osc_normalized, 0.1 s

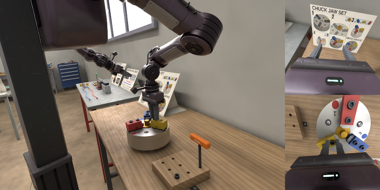R 334 -75 920, 0 0 -100, 17 98 0, 22. L 540 374 1060, 81 -15 -57, -18 -98 0, 70. Base. Camera -198 -628 1232, 63 73 -26, 74 -67 -10

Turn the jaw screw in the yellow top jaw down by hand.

[-0.005, -0.003, 0.001, 0.007, -0.009, 0.054, 0.61, 0.000, 0.000, 0.000, 0.000, 0.000, 0.000, -0.27, 0.000, 0.000, 0.000]
